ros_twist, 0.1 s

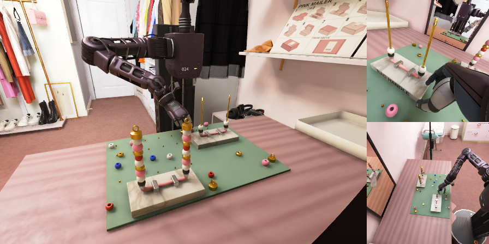R 418 -154 68, -5 42 -91, 99 12 1, 22, tips 12 15 105, 13 64 106, 5 37 62, -8 33 54, -18 34 48. Base. Camera 992 -435 370, -83 38 -41, 41 91 1

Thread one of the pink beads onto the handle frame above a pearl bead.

twist: {linear: {x: -0.129, y: 0.060, z: -0.045}, angular: {x: -0.08, y: -0.01, z: 0.35}}
gripper: {position: 0.023}
thumb: {thumb_x: 0.000, thumb_y: 0.000, thumb_z: 0.000}
index: {index_x: 0.000, index_y: 0.000, index_z: 0.000}
middle: {middle_x: 0.000, middle_y: 0.000, middle_z: 0.000}
ring: {ring_x: 0.000, ring_y: 0.000, ring_z: 0.000}
little: {little_x: 0.000, little_y: 0.000, little_z: 0.000}
cmd_vel: {linear: {x: 0.000, y: 0.000}, angular: {z: 0.00}}
